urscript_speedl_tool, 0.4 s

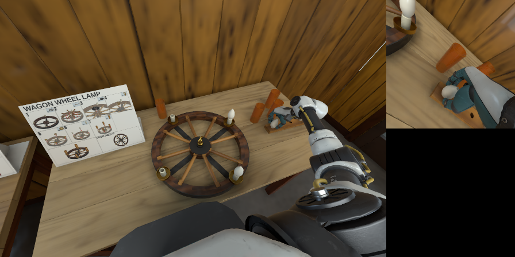R 440 653 551, 0 100 0, -39 0 92, 30, tips 15 22 124, 24 68 126, 7 67 126, -10 40 66, -22 39 60. Base. Camera 1503, 0 78 62, 100 0 0

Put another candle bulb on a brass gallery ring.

speedl(in_tool([-0.001, 0.001, -0.038, 0.00, 0.00, 0.00]), a=5)
rq_move(221)
set_thumb([0.000, 0.018, -0.002])
set_index([-0.002, -0.012, -0.002])
set_middle([0.000, 0.003, -0.003])
set_ring([0.000, 0.000, -0.005])
set_little([0.002, 0.000, -0.003])
set_base([0.000, 0.000, 0.000])
